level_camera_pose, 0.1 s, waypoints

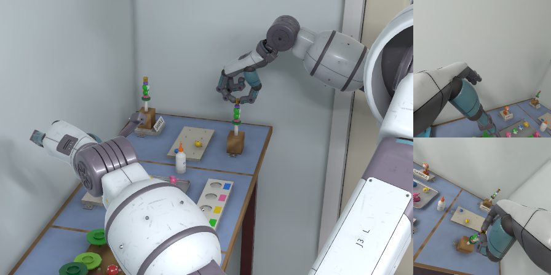R 104 808 1835, -1 100 0, -93 -1 38, 1, tips 24 42 133, 27 71 135, 9 55 79. L -232 633 1187, 6 63 77, 90 29 -31, 119, tips 21 13 152, 30 -130 154, 6 -130 154. Base. Camera 1762, 1 45 89, 100 -2 0
R526702709499600500407499538001t500500500i500500500m500500500 L442658547506563577590529469119t500500500i500500500m500500500 B500500500

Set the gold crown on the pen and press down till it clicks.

R526703709499600502408499538000t501508497i502491496 B500501500
